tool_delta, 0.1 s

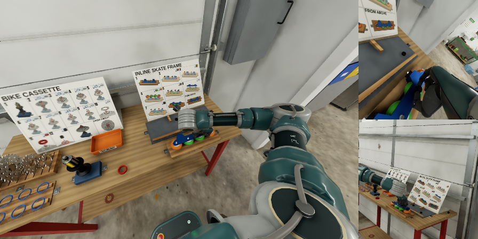R 107 524 367, 0 100 1, 82 -1 57, 7, tips 17 31 106, 19 62 108, 6 45 63, -10 43 55, -22 42 51. Base. Head -23 48. Camera 576, 0 74 67, 100 0 0

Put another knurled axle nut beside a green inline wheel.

R500500500500499499493t501504498i501493496m500500500r500500500l500500500 B500500500 E501500
